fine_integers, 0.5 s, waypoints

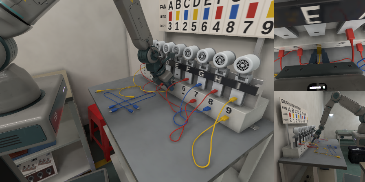R 653 81 851, 55 9 -83, 16 -99 0, 15. Camera 310 -468 1173, 26 85 -46, 94 -32 -7
65328,8080,85059,-29520,-2405,-8912,1470

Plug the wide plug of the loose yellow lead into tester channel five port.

65124,7996,85022,-29494,-2378,-9049,2570
